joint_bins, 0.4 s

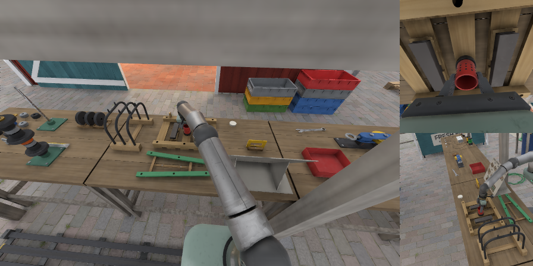R joints -26 74 -2 36 -5 57 28, 750 313 896, 24 0 -97, 1 100 0, 49. Torso joints 586. Base. Camera 13 157 1599, 70 6 -72, 8 -100 0

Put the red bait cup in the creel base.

128 133 128 126 128 125 128 104 128 128 128 128
